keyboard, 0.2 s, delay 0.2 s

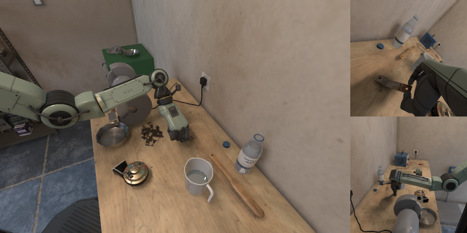R 7 547 440, -6 99 -8, 59 -3 -81, 10, tips 23 35 129, 24 74 131, 8 54 78, -13 51 69. Camera 1513, 0 69 72, 100 0 0

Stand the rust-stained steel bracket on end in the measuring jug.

> d4 r10 w3 k2 j3 x10
